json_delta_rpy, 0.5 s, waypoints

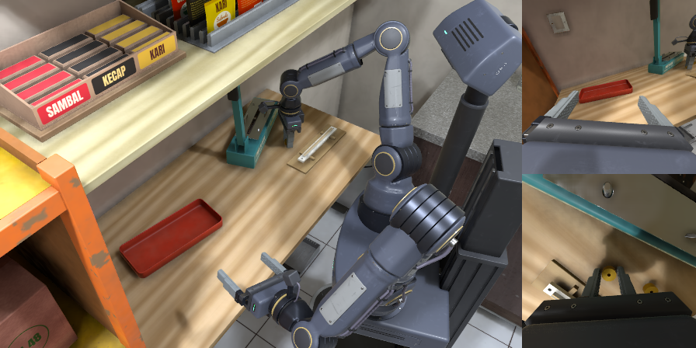R 406 -313 17, 0 0 -100, 49 -87 0, 30. L 365 295 153, 81 -58 -13, -59 -76 -27, 110. Base. Camera 176 830 998, 20 -69 -70, -96 -28 0

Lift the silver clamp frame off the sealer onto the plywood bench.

{"right": {"position": {"x": -0.1, "y": 0.6, "z": 11.0}, "rotation": {"roll": 0.0, "pitch": 0.0, "yaw": -0.2}, "grip": 0.39}, "left": {"position": {"x": 0.2, "y": -0.1, "z": -0.1}}}
